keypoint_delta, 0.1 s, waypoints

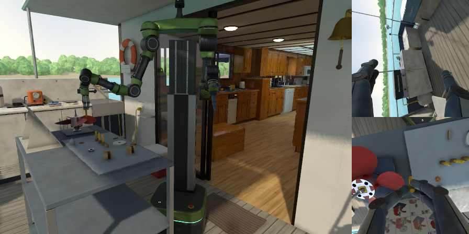R -649 236 1518, 1 100 -3, 59 -3 -81, 2, tips 0 -10 145, 12 8 147, -12 9 147. L 225 125 1181, -1 37 -93, 1 93 37, 126, tips 0 75 145, 12 -74 147, -12 -74 147. Base. Camera 456, 0 20 98, 100 0 0

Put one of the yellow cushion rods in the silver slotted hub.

R430500580504500497496500503t500503499i500498499m500498499 L500500500500500501500500501i500500500m500500500 B500499500
